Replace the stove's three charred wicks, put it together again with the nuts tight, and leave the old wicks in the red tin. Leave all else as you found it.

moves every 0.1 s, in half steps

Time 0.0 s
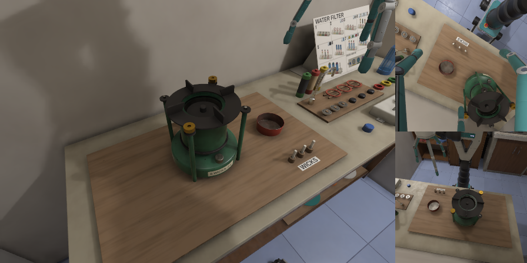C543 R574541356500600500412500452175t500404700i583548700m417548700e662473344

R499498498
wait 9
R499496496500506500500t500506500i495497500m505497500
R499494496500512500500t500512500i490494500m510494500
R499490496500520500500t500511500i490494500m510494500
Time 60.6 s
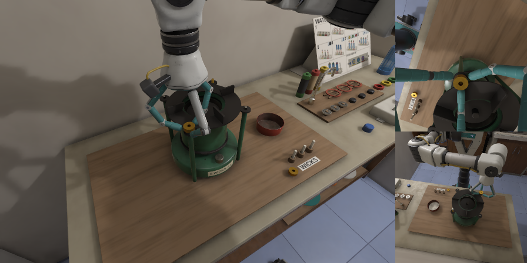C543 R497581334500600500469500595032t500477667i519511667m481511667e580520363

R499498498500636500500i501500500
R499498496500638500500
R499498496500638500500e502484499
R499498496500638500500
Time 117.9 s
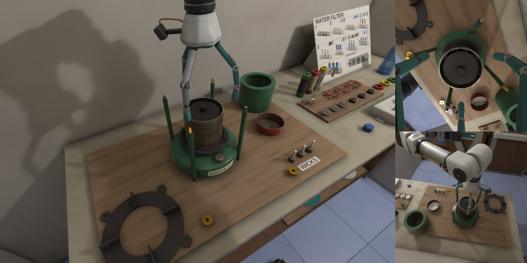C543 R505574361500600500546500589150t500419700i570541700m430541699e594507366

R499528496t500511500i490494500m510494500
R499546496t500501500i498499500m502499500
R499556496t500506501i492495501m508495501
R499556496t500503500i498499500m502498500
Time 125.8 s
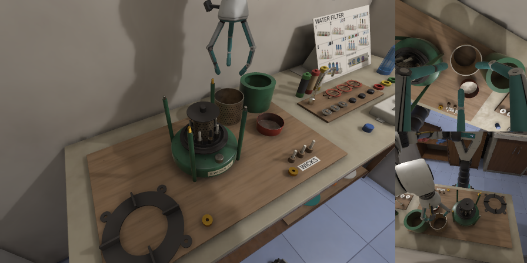C543 R527572402499600500591501541065t500463699i534520699m464521700e610509371

R447456395500510498500t500511500i490494500m510494500
R439476385500510498500t500511500i490494500m511494500
R438492380500512500500t500504500i491495500m511494500e460484486
R438498380500512500500t500503500i496498500m505497500e457482483
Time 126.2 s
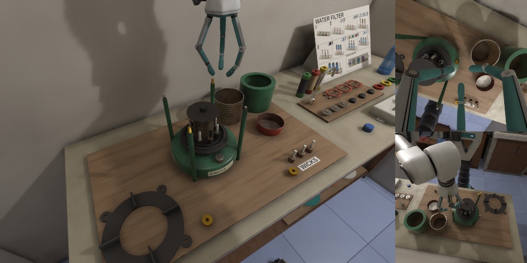C543 R517567384500600500594500535036t500477699i521512699m478513700e604504368

R440508381500512500500t500501500e452492485
R444518388500512500500t500506499i494497498m505497498e450500486
R454526409500512500500t500501500i499499500m502499500e463510491
R466524434500510502500t500503500i495497499m506497499e469506493
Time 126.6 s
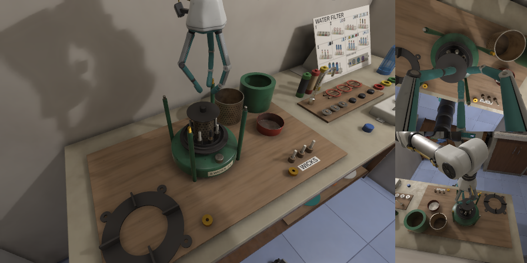C543 R507569365500600501596500528026t500481699i517510698m483510699e596503366

R482516463t500498501i502501501m499501501
R492506484498504501500
R499502494
hold
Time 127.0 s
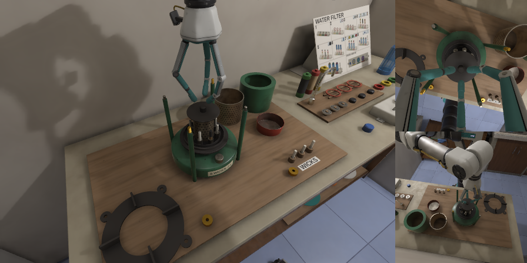C543 R505572361500600500597501525029t500479700i518511699m482510699e594503365

Rm499500500
R499500496
R499514496
R499530496
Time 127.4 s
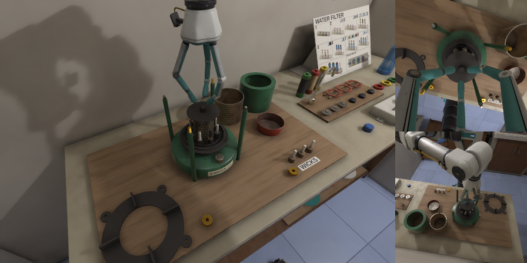C543 R505573360499600499597501525030t500479700i518511699m481511700e594503365

R499544496502500499500
R499544498
R499530498
R499514498500500500500
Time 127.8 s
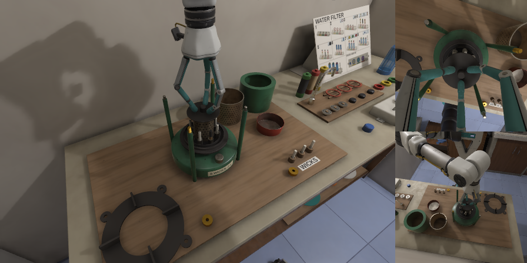C543 R505580361500600500597500525030t500479700i518511699m481511700e594507366

hold
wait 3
R499498496t500503500i498499500m503499500
Rt500505500i496498500m504498500
Rt500505500i496498500m504498500
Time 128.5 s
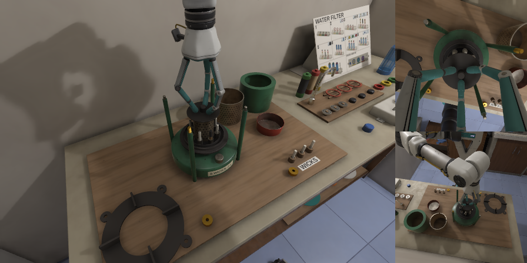C543 R505580360500600500597500525024t500482700i516510699m484509700e594507366

Rt500505500i496498500m504497500
Rt500505500i496497500m504497500
Rt500505500i496497500m504497500
Rt500501500i501500500m505498500
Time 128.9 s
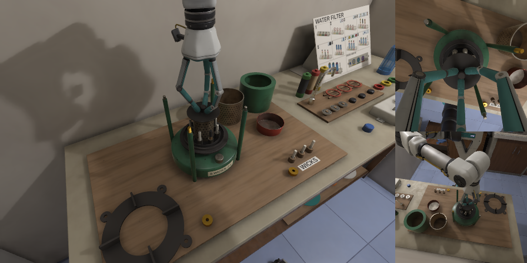C543 R505580360500600500597500525015t500487700i513508700m488507700e594507366

Rt500506497i493496497m507496497
Rt500511495i486492494m513493494
Rt500511496i485491494m512492494
hold
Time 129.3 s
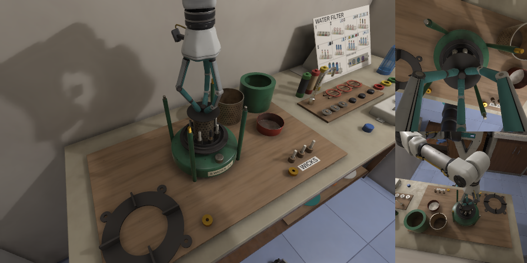C543 R505580360500600500597500525013t500488699i512508699m490506699e594507366

hold
R500480498500502500500m512493495
R503458497500506500500
R521432489500508500500
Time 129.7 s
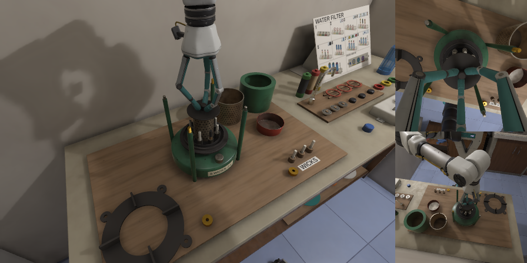C543 R505578361500600500597500524013t500488699i512508699m489506699e594506366

R544418480500508500500
R573420470500508500500m513493495
R593434463500508500500t500512496i483490493m515491493
R609456458500508500500t500513495i481489492m517490492
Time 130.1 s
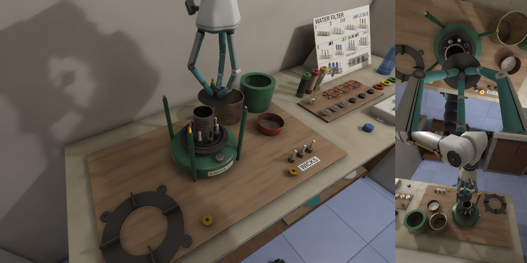C543 R515565356499600500598501519013t500488699i512508699m490506699e604499367

R615476456500508498500t500514495i481488492m518490492
R618488454499508498500e605488507
R616498452499508498500
R610514454499510498500
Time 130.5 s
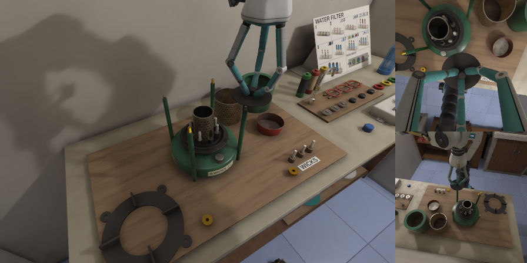C543 R536562349499600500599500514012t500489699i512507699m490506699e623496368

R596538459500510500500
R566572473498508500500
R539600485499508498500
R517618490499508498500t500511497i483490493m515491494
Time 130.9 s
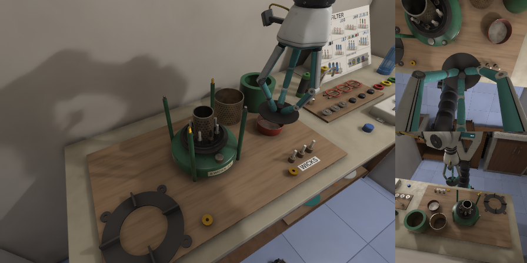C543 R549573344499600500600501509012t500489699i512507699m490506699e634502370

R510624492500508498500t500509497i486491494m512493495e505552515
R508624492500508500500t500511497i484490494m514492495
R510624494500508500500t500513496i482489493m516491494
R507624496500508500500t500514495i480488491m518490492
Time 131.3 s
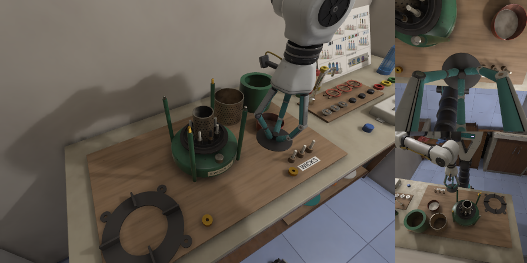C543 R551595343500600500600500504013t500488699i512507699m490506699e634511372

R505624495500508500500
R503614495500508500500e491556510
R501600496500508500500e492550508
R501574496e495534505
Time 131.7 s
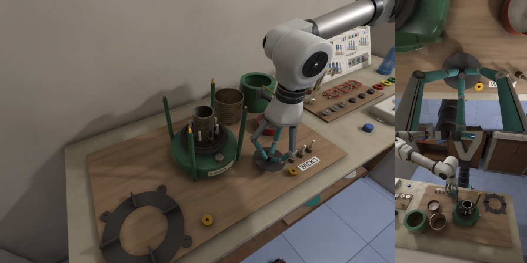C543 R552616343500600500600500499012t500488699i512507699m490506699e632521374

R501550496
R500524498
R499510498
hold
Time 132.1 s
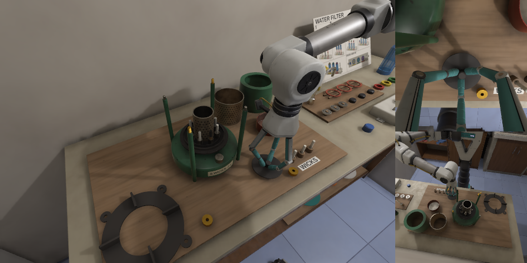C543 R552622343500600500600500498012t500488699i512507699m490506699e631524375

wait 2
Rt500507498i490494497m509495497
R500498498500498500500t500501500i500500501m500500501
R500496498500496500500t500499500i501500500m499500500
R500494498t500498499i501500499m499501499
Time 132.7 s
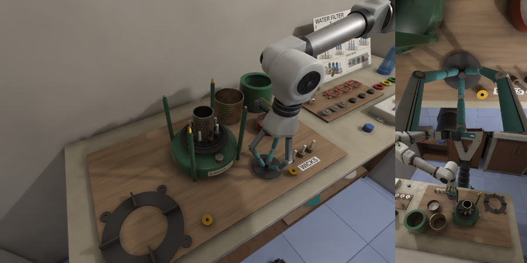C543 R552622343500600500600500499015t500487699i513508700m488507700e631524375

R500480498t500498499i501501499m499501499
R499458498t500498500i502501500m498501500
R497426497t500492500i507504500m492504500
R494398499t500486501i512507501m488507501
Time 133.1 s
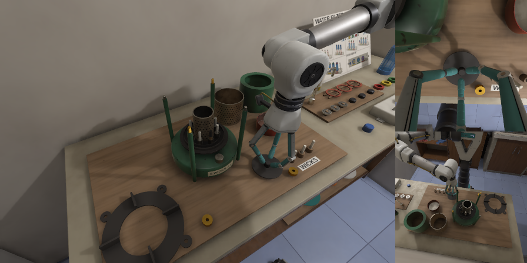C543 R552617343500600500600500499024t500482699i517510699m485509699e632521374

R494378499t500483500i515508500m485509500e517440490
R492370500t500483500i515508500m485509500
R489370502t500487500i511506500m488507500
R485370503
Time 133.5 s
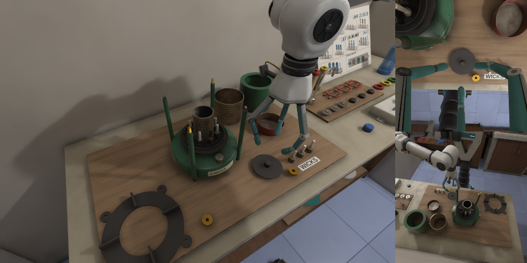C543 R551595344500600500600500499067t500460699i535520699m466520700e634511372

R479372503500502500500
R468374507e485444484
R447390514e464448485
R427412524
